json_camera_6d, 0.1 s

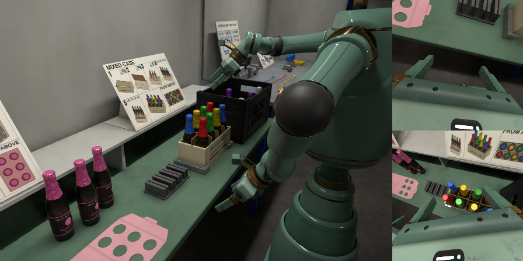R 68 -194 1055, -68 67 30, 1 -41 91, 110. L 100 208 819, -56 56 61, 49 -36 79, 110. Base. Camera 610, 1 -91 -41
{"right": {"position": [0.068, -0.194, 1.055], "rotation": [-0.732, -0.625, -0.273, 0.008, -0.409, 0.912], "gripper": 0.110}, "left": {"position": [0.100, 0.208, 0.819], "rotation": [-0.663, -0.745, 0.075, 0.494, -0.359, 0.792], "gripper": 0.110}, "base": [0.000, 0.000, 0.000]}

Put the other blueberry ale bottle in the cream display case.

{"done": true}
